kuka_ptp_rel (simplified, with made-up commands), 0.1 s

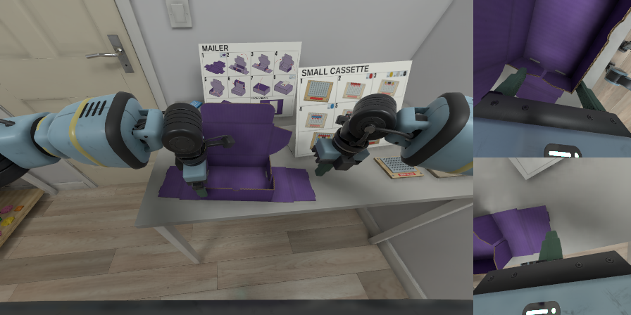R joints 122 55 -92 112 -93 81 -123, 505 -255 62, 10 7 -99, 0 -100 -7, 0. L joints 121 31 -92 113 78 -87 0, 488 99 63, 18 1 -98, -98 -13 -18, 97. Torso joints 330. Base. Camera 216 0 449, 67 0 -74, 0 -100 0

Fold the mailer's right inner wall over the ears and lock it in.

R: PTP_REL {A1 -1.09, A2 -0.90, A3 -0.68, A4 -1.60, A5 -0.27, A6 0.39, A7 -0.60}
L: GRIP(94.5)
